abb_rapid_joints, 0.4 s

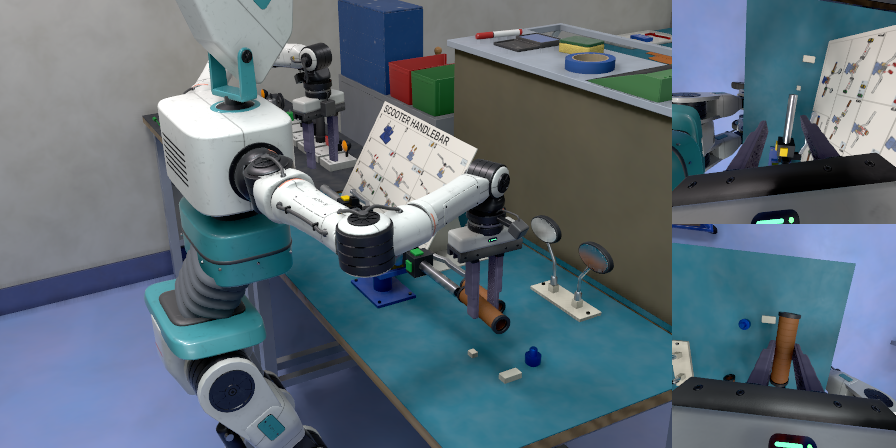R joints 100 88 -97 110 -88 92 -65, 365 -455 157, 0 1 -100, -100 6 0, 31. L joints 117 57 -99 125 -70 93 -8, 352 221 246, 1 -1 -100, 96 26 0, 61. Torso joints 335. Base. Camera -406 -1523 930, 37 83 -41, 90 -43 -5
T_ROB_R: MoveAbsJ [100.1,88.2,-97.2,110.3,-88.4,92.2,-64.7], vmax, fine, tool0;
T_ROB_R: g_MoveTo 31.1;
T_ROB_L: MoveAbsJ [117.2,57.2,-99.1,124.7,-70.2,92.6,-7.9], vmax, fine, tool0;
T_ROB_L: g_MoveTo 61.1;
Set_torso [335.2];
Set_base [0.0,0.0,0.0];

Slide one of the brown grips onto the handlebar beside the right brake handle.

T_ROB_R: MoveAbsJ [99.3,87.9,-97.4,112.0,-88.3,91.4,-65.8], vmax, fine, tool0;
T_ROB_R: g_MoveTo 21.2;
